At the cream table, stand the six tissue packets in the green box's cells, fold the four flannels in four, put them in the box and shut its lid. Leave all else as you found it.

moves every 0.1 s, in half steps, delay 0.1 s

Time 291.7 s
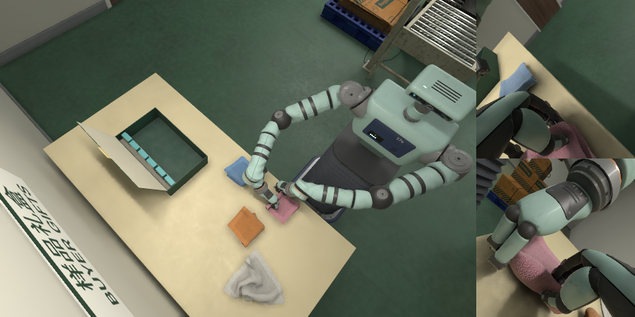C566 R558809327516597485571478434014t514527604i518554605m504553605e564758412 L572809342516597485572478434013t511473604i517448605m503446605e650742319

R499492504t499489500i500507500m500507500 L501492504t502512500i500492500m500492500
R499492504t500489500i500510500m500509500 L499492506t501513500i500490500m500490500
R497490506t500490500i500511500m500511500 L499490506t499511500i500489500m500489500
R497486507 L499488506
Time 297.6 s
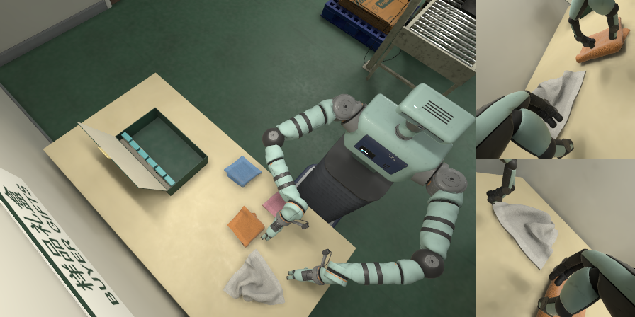C566 R551795288500600500423500436028t512519604i518560605m504560605e548742376 L576795249501600500599499513028t512481604i518440606m503440605e669728258

B545506498
B537505498
B526503499
B515502499
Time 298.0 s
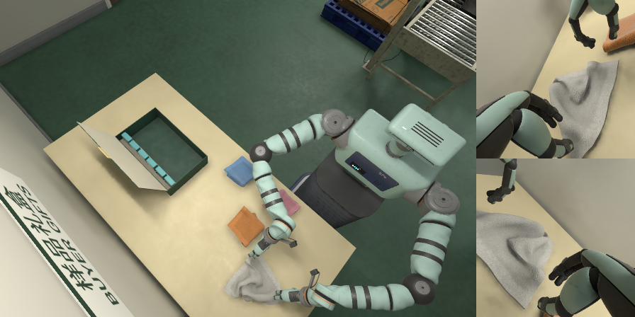C566 R539795272500600500423500436028t512519604i518560605m504560605e537742360 L563795233501600500599499513028t512481604i518440606m503440605e657727241

hold
hold
hold
hold
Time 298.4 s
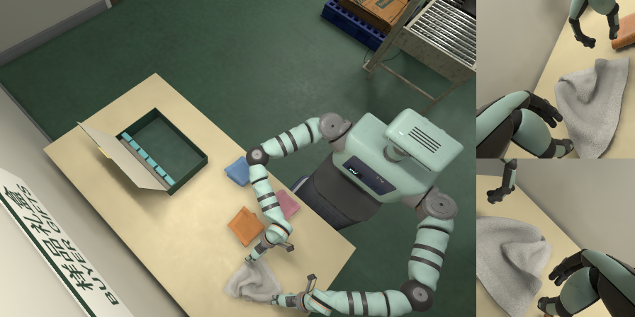C566 R537794270499600500423500437028t512519604i518560605m504560605e534742358 L561794231500600500599500513028t512481604i518440606m503440605e655727238

hold
hold
hold
hold
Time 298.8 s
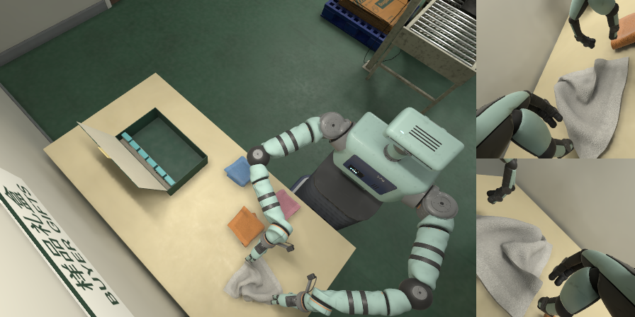C566 R537795270500600500423500437028t512519604i518560605m504560605e535742357 L561795230501600500599499513028t512481604i518440606m503440605e654728238

R504506503 L504506503
R504518501 L504518501500498500500
R504532499500498500500 L504532499500496500500
R507542497500496500500 L503542496500494500500
